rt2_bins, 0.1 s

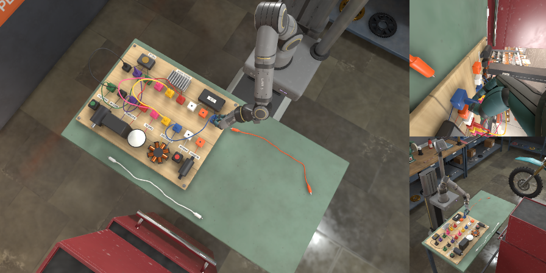R 463 -69 47, -13 -69 -71, 98 -21 2, 1, tips 12 30 104, 13 49 105, 5 38 53. Base. Camera 787 75 1159, -20 -12 -97, -53 85 0

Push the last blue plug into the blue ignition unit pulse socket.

0 128 128 128 127 128 135 255 128 128 128 128 128 128 128 128 128 128 128 128
